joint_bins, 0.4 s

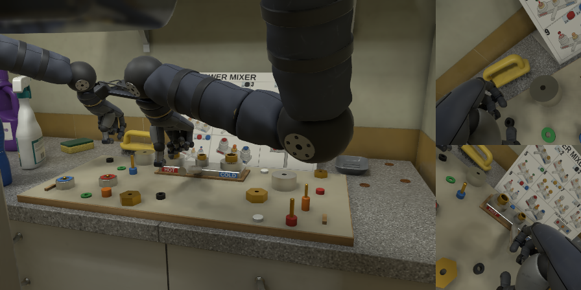R joints 23 11 -65 104 -10 -89 67, 427 26 98, 2 -1 -100, 100 -3 2, 20, tips 16 22 106, 17 71 107, 6 43 75, -10 40 66, -22 39 60. L joints 55 44 -82 80 32 -44 60, 622 262 84, 2 0 -100, -100 -2 -2, 20, tips 17 -22 106, 17 -71 108, 6 -44 74, -10 -40 66, -21 -39 59. Torso joints 907. Camera -262 -254 335, 94 23 -26, 23 -97 -1

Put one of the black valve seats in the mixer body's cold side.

120 120 119 92 113 158 146 54 128 128 128 128 128 128 128 128 128 128 128 128 128 128 128 122 114 124 78 136 162 112 54 128 128 128 128 128 128 128 128 128 128 128 128 128 128 128 128
